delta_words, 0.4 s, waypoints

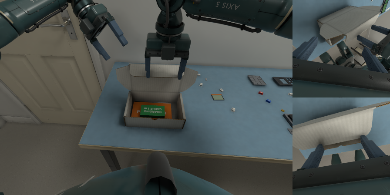R 57 264 359, 0 100 1, 100 0 -7, 90. L -110 222 441, 56 76 -33, 66 -65 -39, 110. Base. Head 4 46. Camera 460, 0 72 70, 100 0 0

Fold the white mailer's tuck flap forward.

R right 1 up 33 near 1 tipleft 1 open 20 L right 0 B500500500
